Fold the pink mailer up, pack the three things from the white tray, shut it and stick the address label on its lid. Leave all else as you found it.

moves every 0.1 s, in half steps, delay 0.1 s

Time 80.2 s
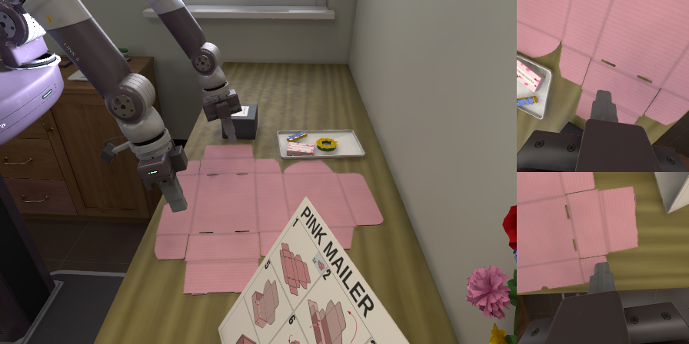C535 R466616385522597498507497400000e408503388 L484628471524597497404523483000e425516478

R592554532503502485500 L508514509
R590552530503502485500
R586548529503502485500 L498498500500500500500
R553528520
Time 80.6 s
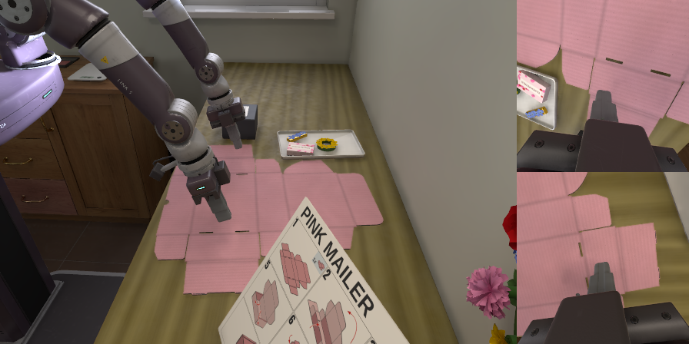C535 R486628392531595500505498400000e419520392 L486632473528596497404528494000e427522479

R518508508
hold
hold
hold
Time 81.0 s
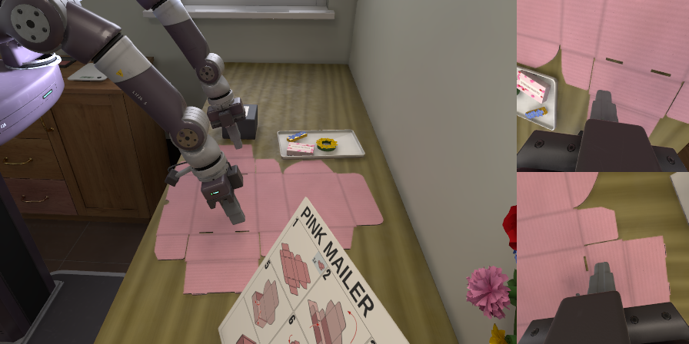C535 R491631394534594500505498400000e421527393 L486632473527596497404527494000e427522479

hold
hold
R498496498
R498496498
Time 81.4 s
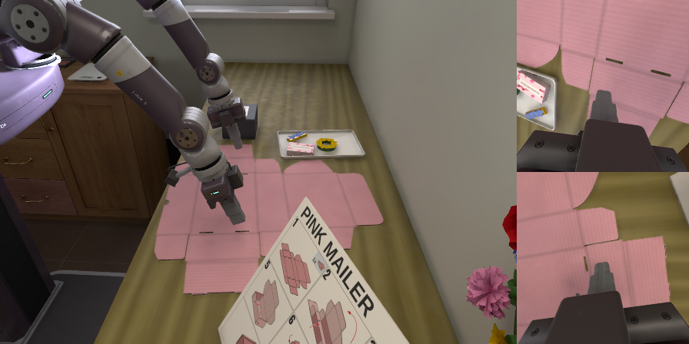C535 R491631394534594500505498400000e421527393 L487632473527596497404527494000e427522479

hold
hold
R524514468498502498500 L521512532503500504500
R552530436497502496500 L544528564504500507500
R562538426495502497500 L552536573504502509500
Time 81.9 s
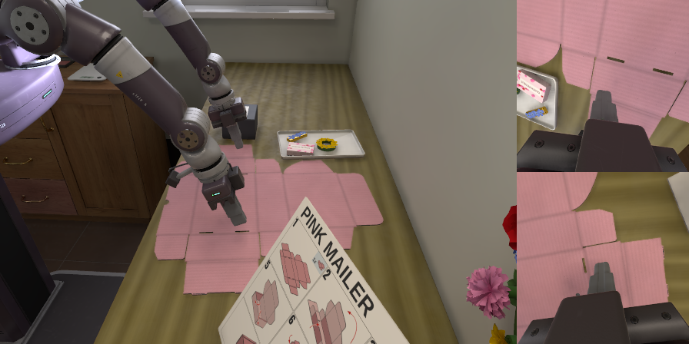C535 R493632391535594499504498400000e422530391 L488633476526596498404526494000e428525481

R557538431495502495500 L549536567504502509500
R538544447495502495500 L533540552503502505500
R520546467 L517542531502500502500
R507534484 L507532513
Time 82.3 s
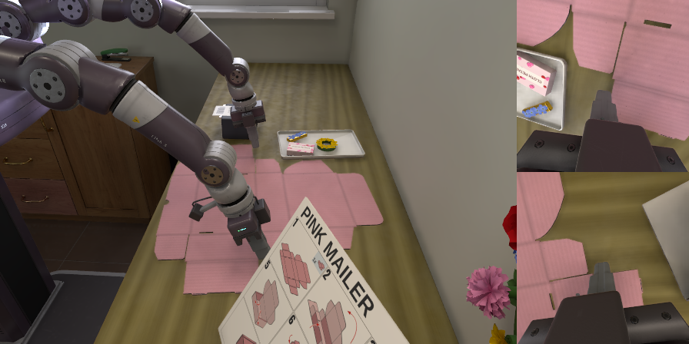C535 R505641376536593496503495400000e426549384 L499642490519598500402519496000e432543489

R501520494 L500520502
R500514498 L498514500
R498512500 L498512500
R496506501
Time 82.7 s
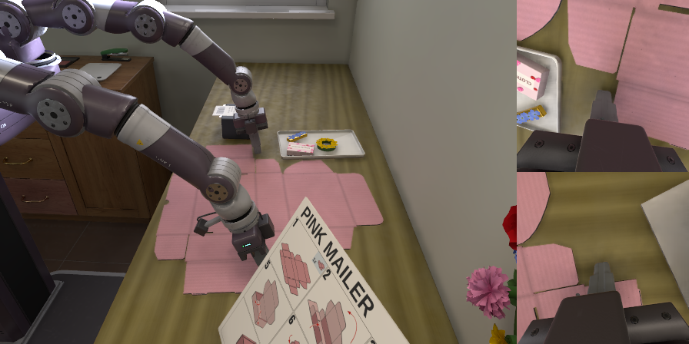C535 R507647374537593496503494400000e426558383 L500648491519598501402519496000e433550489

L498504498
hold
hold
R474504501502502508500 L482504500500502502500
R449504500503502516500 L463504500499504504500
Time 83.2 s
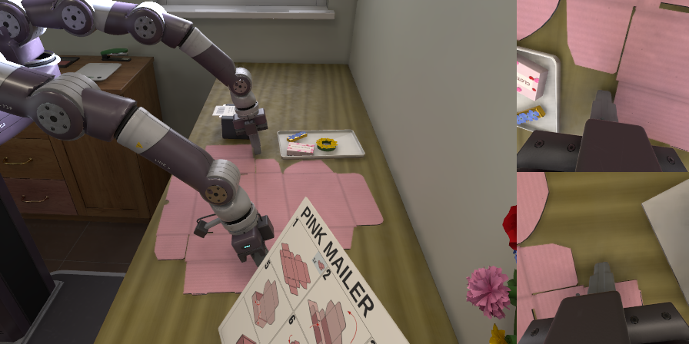C535 R507648374537593495503494400000e425559383 L500648491520598501402520496000e433551489

R429506501503504526500 L447504499500506508500
R416506501504506530500 L438504499500506510500
R413506502505506525500 L439504501502506508500
R415506502504506520500 L439504501501506506500
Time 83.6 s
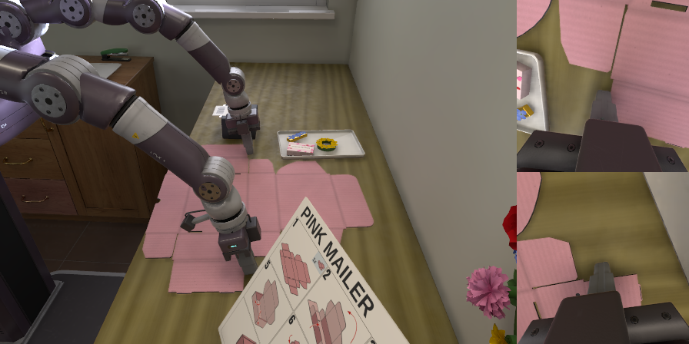C535 R495648374523597497500497400000e426551383 L492648491517599500401517499000e432543490

R416504501502506512500 L441504500501506504500
R416504501501506506500 L443504500501506504500
R431504502501506504500 L451504500503506504500
R451504500 L461504500503506504500
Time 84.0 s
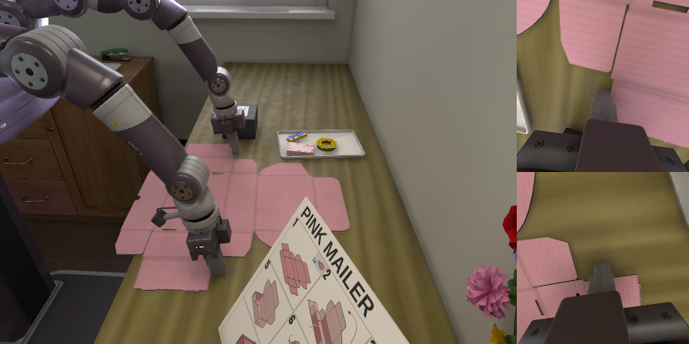C535 R480648375516599498496499400000e423539382 L483648492516599500401516503000e430536490

R471504500 L475504499
hold
hold
hold
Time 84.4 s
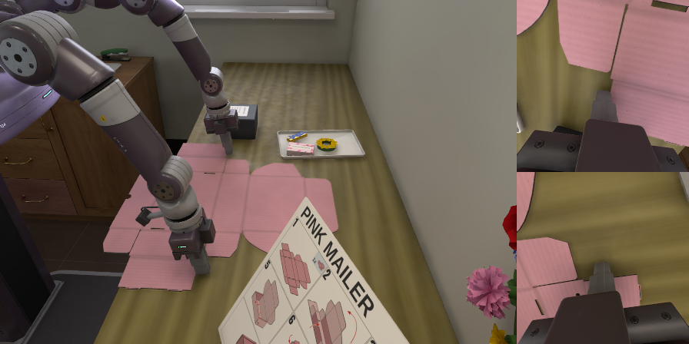C535 R472648375515599498494499400000e422536382 L478648492515599501401515506000e430534490

B496500500
B486500500
B477500500
B478500500
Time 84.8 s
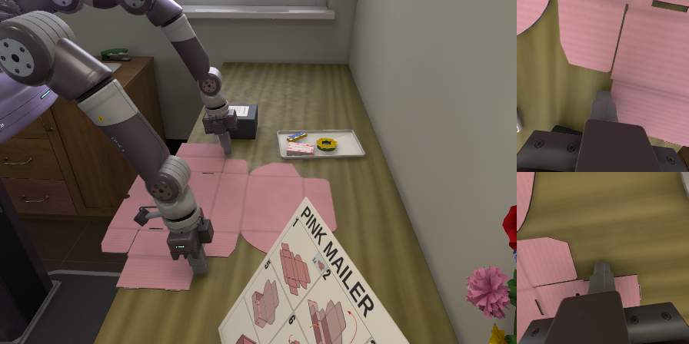C535 R470648375515599498494499400000e419535382 L475648492516599501401516506000e427533490

B488500500
hold
hold
hold
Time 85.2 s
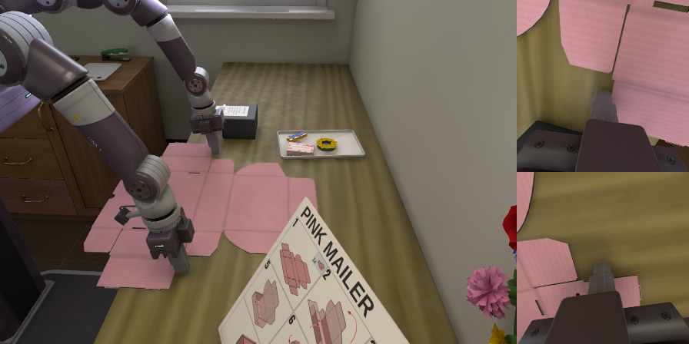C535 R462649375513599498494499400000e413536382 L467648492514599501401514506000e421534490

hold
hold
hold
R484466513501510496530 L505472483498496502540
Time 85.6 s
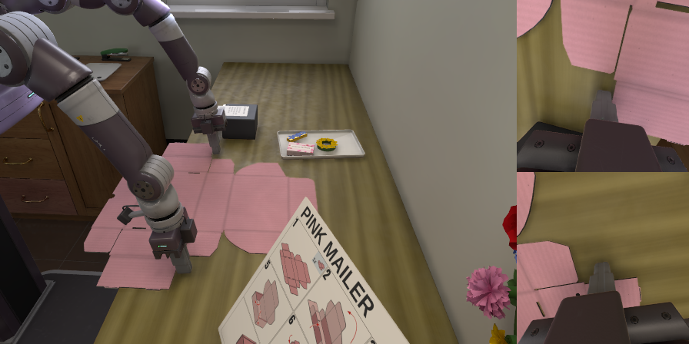C535 R463649375513599498494499400000e414536382 L468648492513599501401513507000e422534490

R466438532502518491500 L510448461498492502540
R441452549504516489500 L513458436498496500539
R423480563504510491500 L513484418498502502500
R418494568505506493500 L518498410498504502500
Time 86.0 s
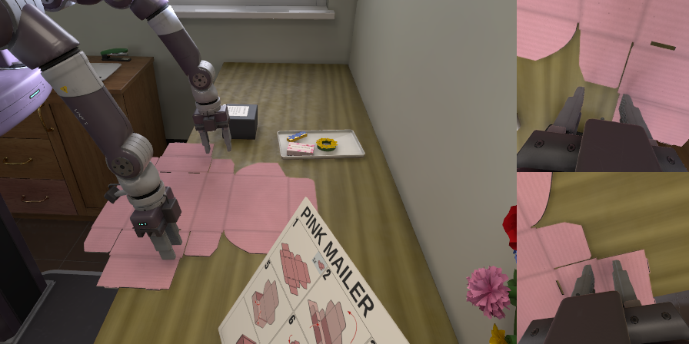C535 R454640383519598498484501401030e410524386 L471642482512599500401512504055e421529485

R421498570505504493500 L522502410496502503500
R421500570507504492500 L522504410496502503500
R419500574507502492500 L522506412
R420500576507500492500 L514516432498502500500
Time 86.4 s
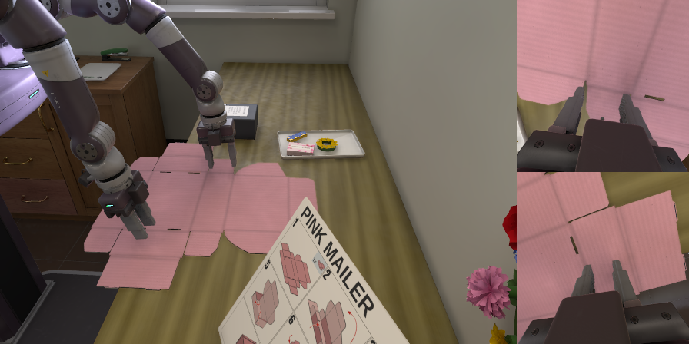C535 R437640398524597501481506402030e404517395 L476643462509600499401509505055e422535474

R418500574509498494500 L508526451
R417500573511494494500e480498553 L507530474498500500500
R417500573511492494500e479502556 L502528491
R419500572511490496500e473506559 L500516500
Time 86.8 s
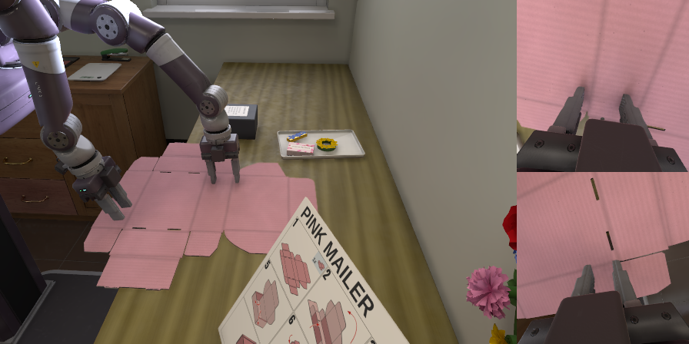C535 R419640413530595507484512402030e399516407 L478647452507600498400508506055e422545467

R419502572511488496500e468510562
R425508571513484495500e469520566
R432522565513484495500
R460554543513488493500
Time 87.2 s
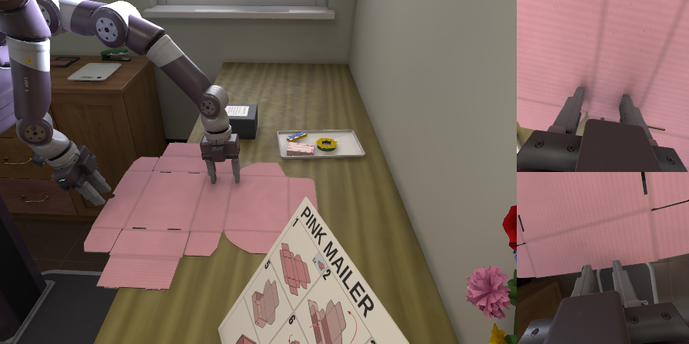C535 R402642429532593517494520402030e392518421 L478648452507600498400507506055e422547467

R492582520512494487500
R519578504510498480500 L500516500
R533550499507500476500
R524488499506502480500
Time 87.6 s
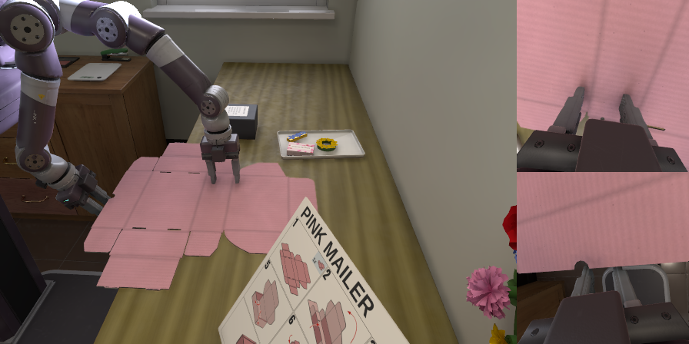C535 R402657433542587525500527404030e392538428 L478648452507600498400507506055e422547467

R512432498504502489500
R514408499504500489500
R522408499504500489500
R531408500504500489500
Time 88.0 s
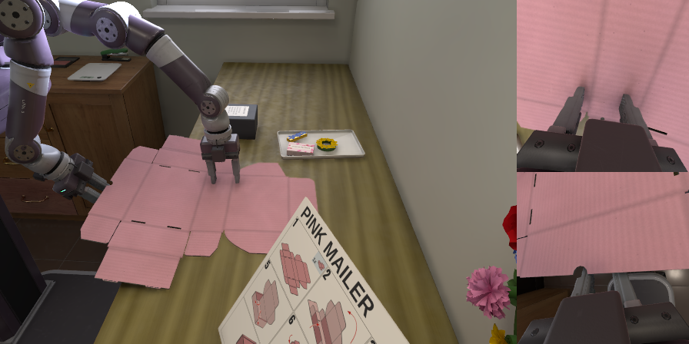C535 R405644432550582527502530405030e391531426 L478648452507600498400507506055e422547467

R538410498503502487500
R549416498503502485500
R557420498501502485500
R569430496499502486500
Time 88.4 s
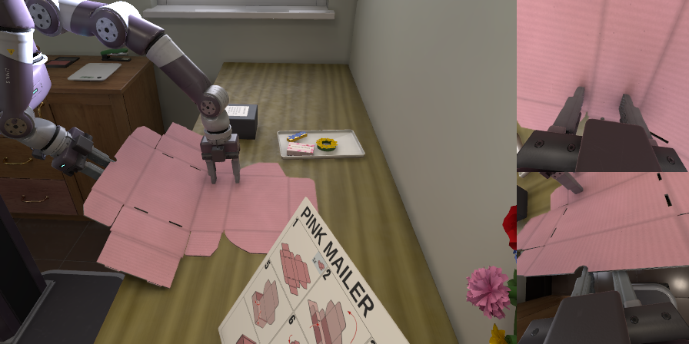C535 R413625432557577529505532405030e387514420 L478647452507600498400507506055e422547467

R581442495499504486500
R589454494499504486500
R591464493497504486500
R594474492497504484500
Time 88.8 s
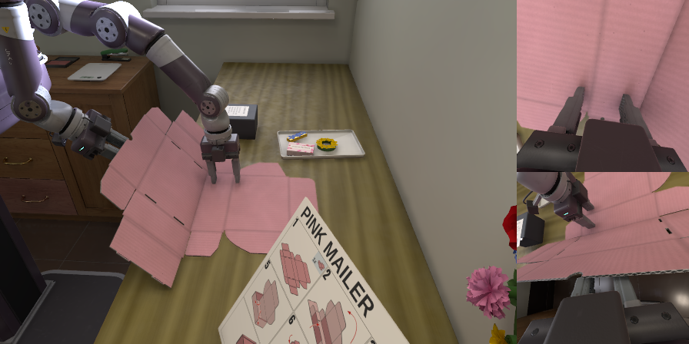C535 R430613431566571527506530405030e386504414 L478647452507600498400507506055e422547467

R595482494499504484500
R595482494498504482500
R587482494499504484500
R554488495500502490500
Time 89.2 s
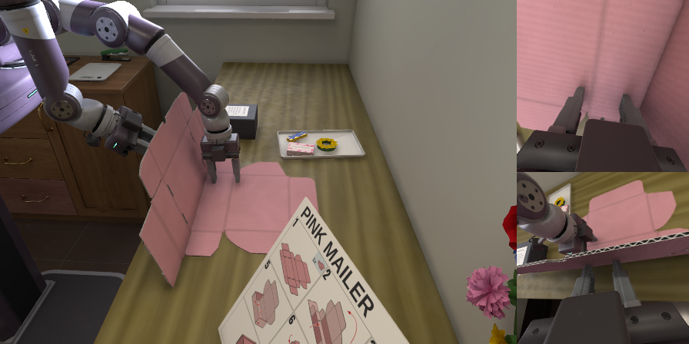C535 R451609430574563524507528404030e391505411 L478647452507600499400507506055e422547467

R512496498
R460508504501500504500
R420518507501498512500
R405518506501496516500
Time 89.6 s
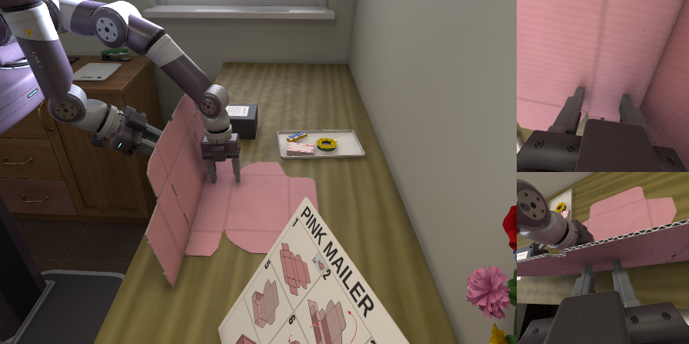C535 R449610430574563524507528404030e392506411 L478647452507600499400507506055e422547467

R403518506501496516500
R403526506503496516500
R405536506503496516500
R411548506501498516500
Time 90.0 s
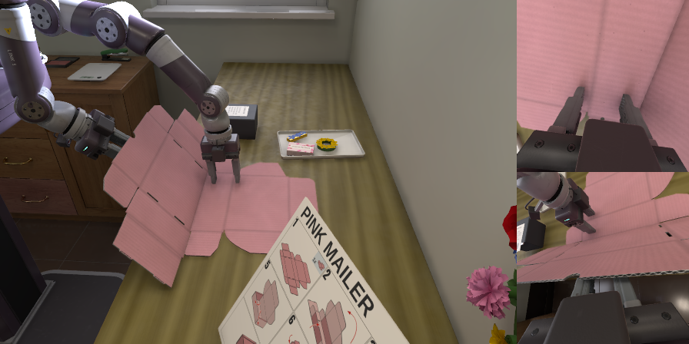C535 R428614431566570527506531405030e387504414 L478647452507600499400507506055e422547467

R418558507501498516500 L498510500
R432568508501496516500 L498474500500496500500
R446580513501496516500 L492434500500494502500
R455586520503496514500 L464424493498496502500
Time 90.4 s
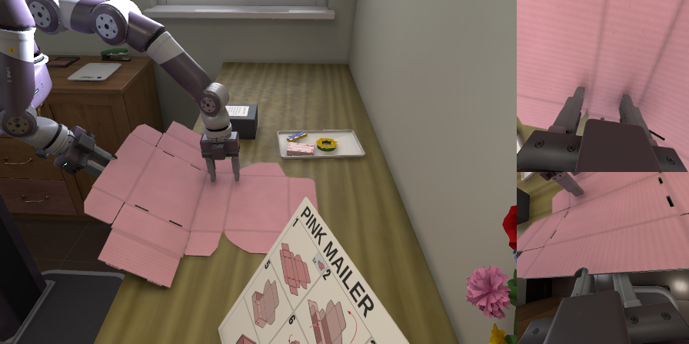C535 R412628433557577528504532405030e387513421 L478644452506600499400506504055e422545467

R460588525503496514500 L428442487499498504500
R469590527501498514500 L410464482501502506500
R481590528499498513500 L404484481502504508500
R493592526498498511500 L413512484502504508500
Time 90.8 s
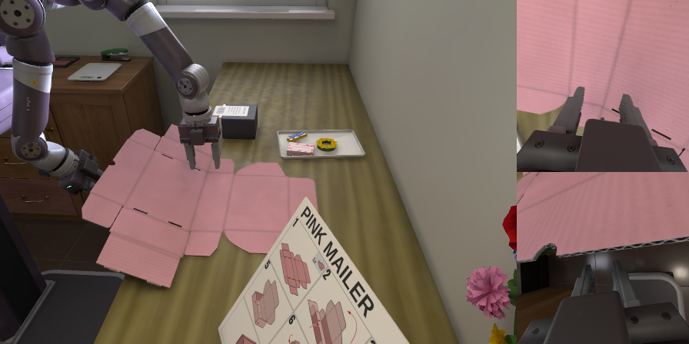C535 R405646438549582530503533406030e388531429 L465633449504600499400504504055e417526465

R501586522500498508500 L428538487
R503552514 L455562491501502504500
R499514504500500502500 L481576498
L494564499
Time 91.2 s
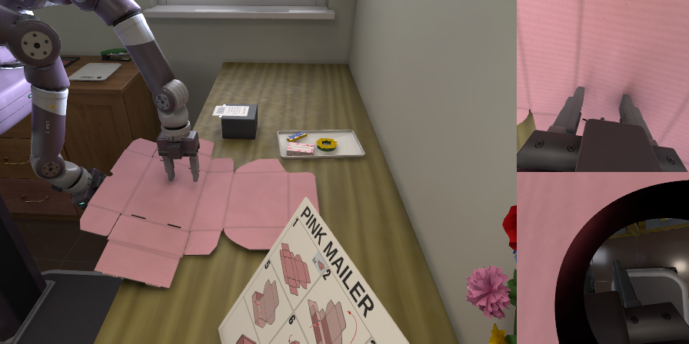C535 R405664443544585530502533406030e389546433 L450643447500600500400500506055e415526460

L496544501
L496528503
R504500499 L496528503
hold
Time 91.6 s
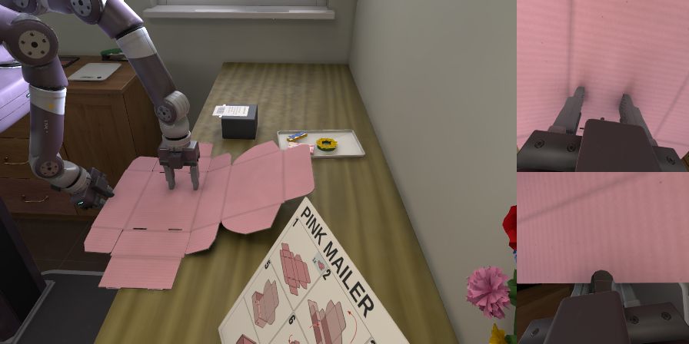C535 R404663443544585530502533406030e389546433 L450648446499600500400499506055e416532460

hold
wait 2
R504500501
hold
hold
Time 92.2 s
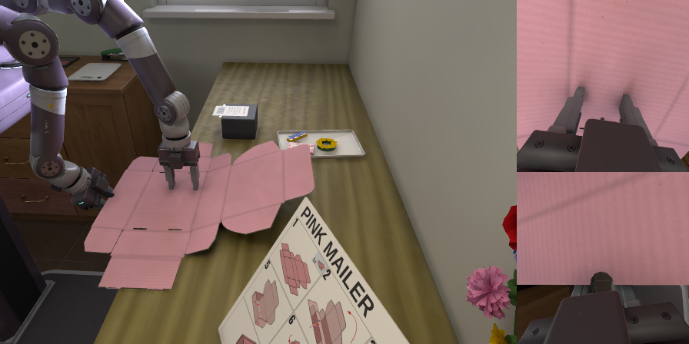C535 R404663443544585530502533406030e389546433 L450648446499600500400499506055e416532460

hold
R502476512500498502500
R503450522
R504440518
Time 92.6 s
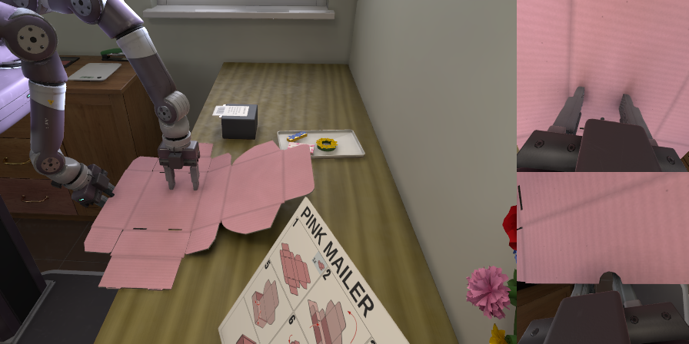C535 R405659444543585531502533406030e389544434 L450648446499600500400499506055e416532460

R509438506
R521438502
R531442500500500498500
R543446499
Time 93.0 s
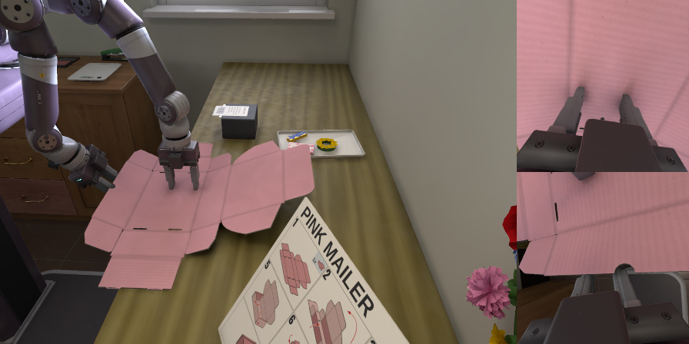C535 R407646446543585530502532405030e387530433 L450648446499600500400499506055e416532460

R551454498498502498500
R559466498497502496500
R565476499497502496500
R569490498495502497500
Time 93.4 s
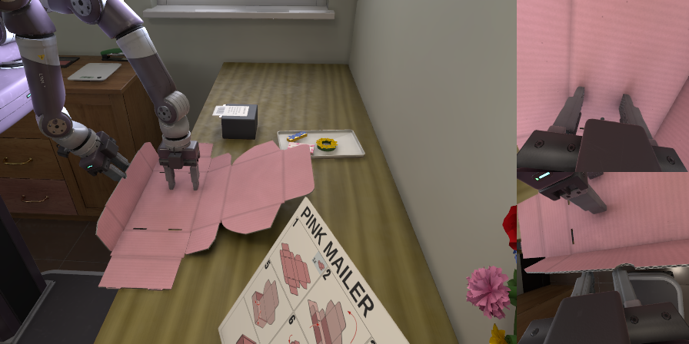C535 R417638445544585528503531405030e389520428 L450648446499600500400499506055e416532460

R569504498495502497500
R559512498497502496500
R544516497
R526508499
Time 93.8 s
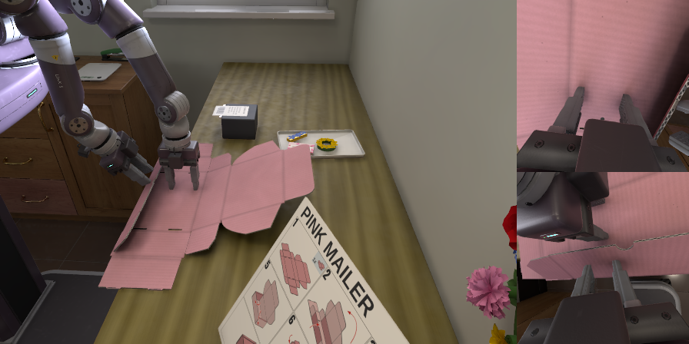C535 R429639445546585525502528404030e394521425 L450648446499600500400499506055e416532460

hold
hold
R510498498500500498500
R492472491496500503500
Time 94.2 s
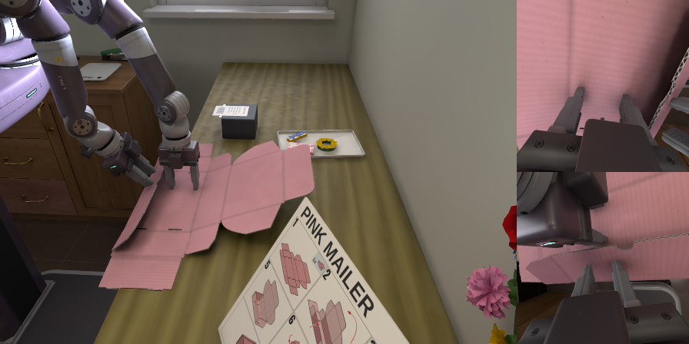C535 R430639444545585525501528404029e395522424 L450648446499600500400499506055e416533460

R470444482496500509500
R457438468492498512500
R455446458491498514500
R459464441487500517500
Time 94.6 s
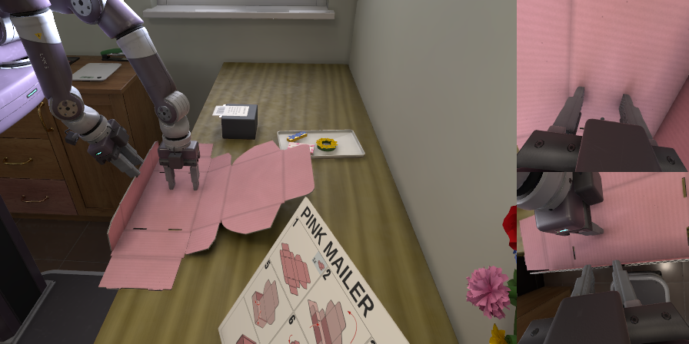C535 R424629441541588523500525403030e390510421 L450648446499600500400499506055e416532460

R466482425485502515500
R470492416485502515500
R475496419485502517500
R485500450
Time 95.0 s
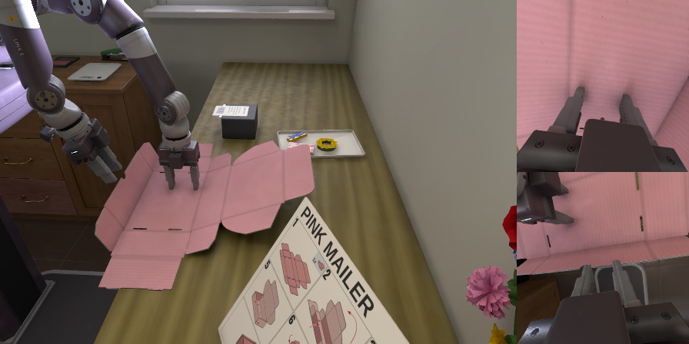C535 R415623423529595513497514401030e387501413 L450648446499600500400499506055e416532460

R494502483495502505500
hold
R502500500498500500500
hold
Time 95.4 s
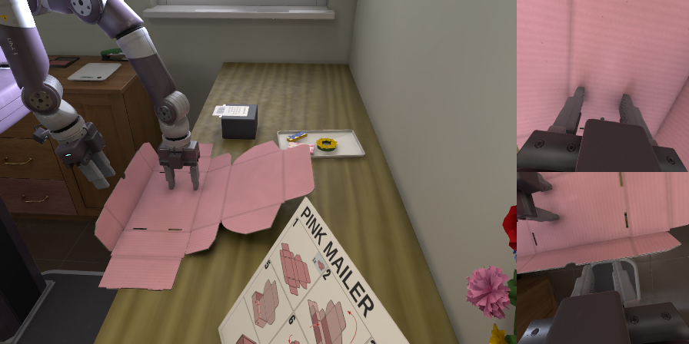C535 R413623419526596509496511401030e387500410 L450648446499600500400499506055e416532460

hold
hold
hold
R491502457494498511500
R479502410486498523500
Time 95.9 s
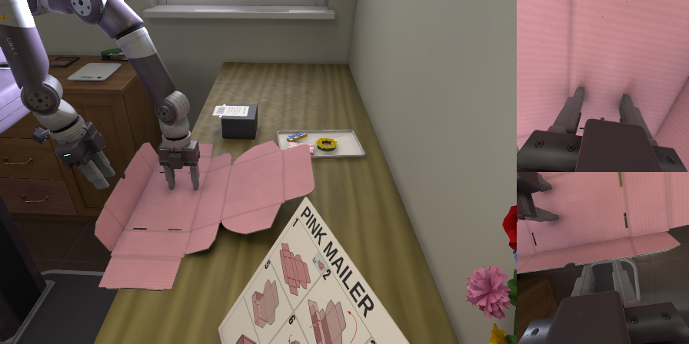C535 R413623418525596509496510401030e387499410 L450648446499600500400499506055e416532460

R475502393487500527500
R475508399490500529500
R483538420493502524500
R496570444497504517500
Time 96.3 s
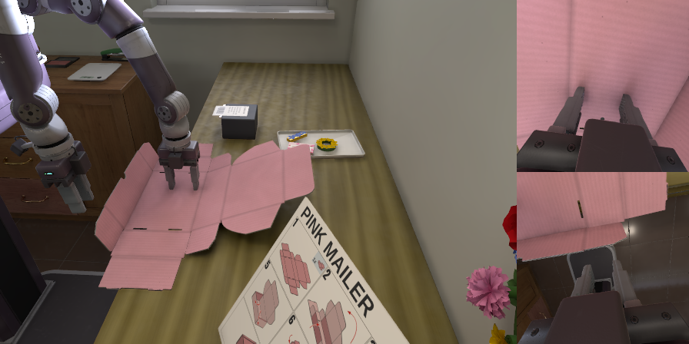C535 R406625397506600501496501400030e391498397 L450648446499600500400499506055e416532460

R508590472500502508500
R518590488
R543544481498500500500
R570494471e496504480 Le506520499
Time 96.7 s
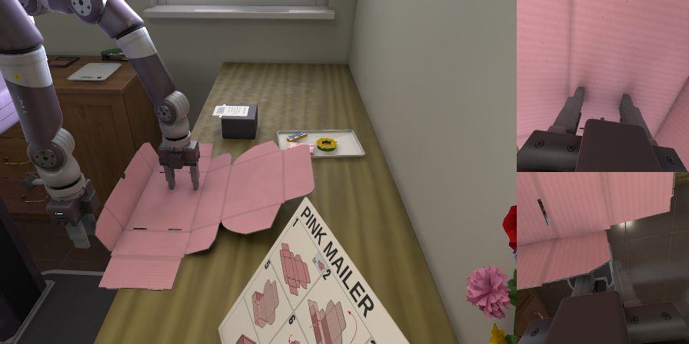C535 R408644391499600501495500400030e402515391 L450648446499600500400499506055e416532460

R584468491
R584464521
R574470552
R556480574
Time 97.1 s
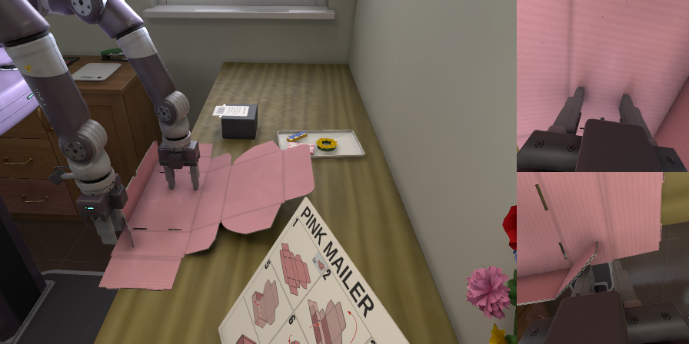C535 R425637391500600500495500400030e402515391 L450648446499600500400499506055e416532460

R529492588
R501502592
R468516582
R449520560504502499500
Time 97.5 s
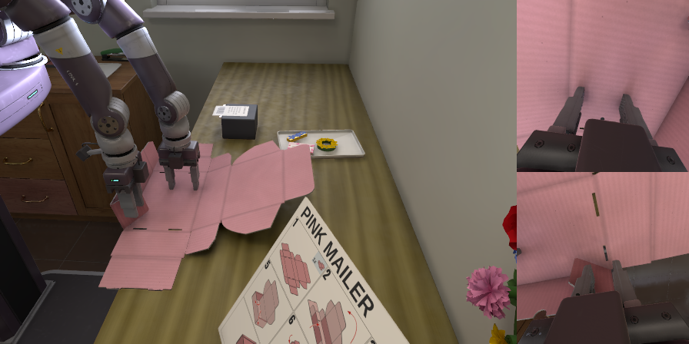C535 R429636410500600499495499400030e402515403 L450648446499600500400499506055e416532460

R473478528515508495500
R516430497525514491500
R549428469530522490500
R567450451534530489500
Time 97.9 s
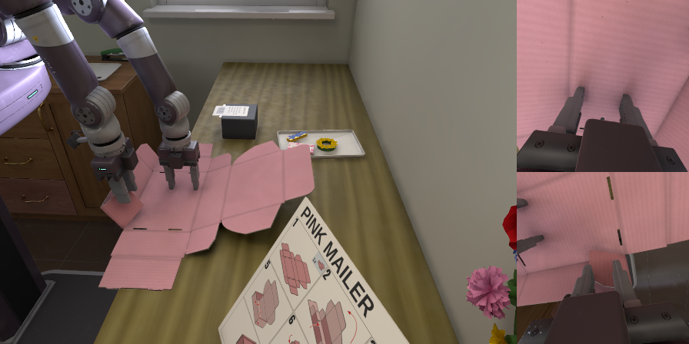C535 R427628414506599511487512402030e397509404 L450648446499600500400499506055e416532460

R579480437534534489500
R582504432530532488500
R583514429526532486500
R583514427526530486500
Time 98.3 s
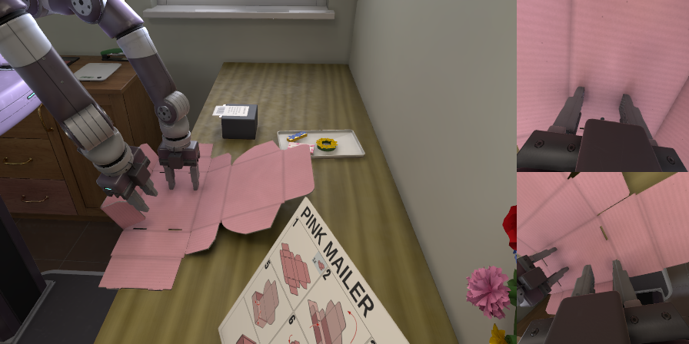C535 R443625400520593532467537413030e394512388 L450648446499600500400499506055e416532460

R581516428526528486500
R581518430528528486500
R585526435527524484500
R584536444527522484500
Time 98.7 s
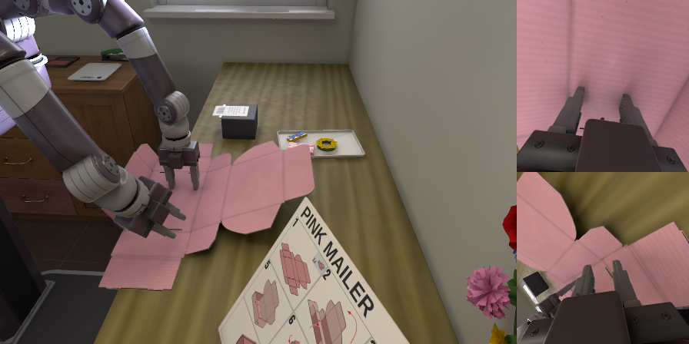C535 R461628385537582544455557432030e398525374 L450648446499600500400499506055e416532460

R580554463527518484500
R572568483525512484500
R556560513520508488500
R536542537512506491500
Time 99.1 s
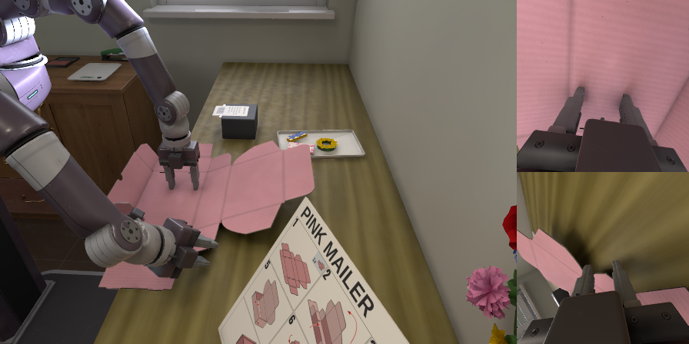C535 R477640378550567555455574450030e404549365 L450648446499600500400499506055e416532460

R520524545507504494500
R504508540502500498500
R486484532493496497500
R473462526485490497500
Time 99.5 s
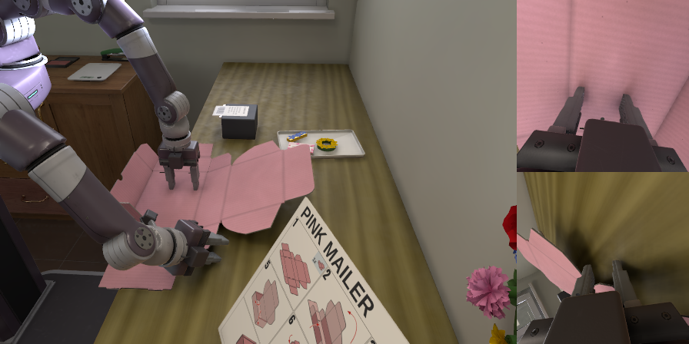C535 R480643387553563557458578453030e405558369 L450648446499600500400499506055e416532460

R464452534483488497500
R464454542484488499500
R468460550480486502500
R472472553477486505500
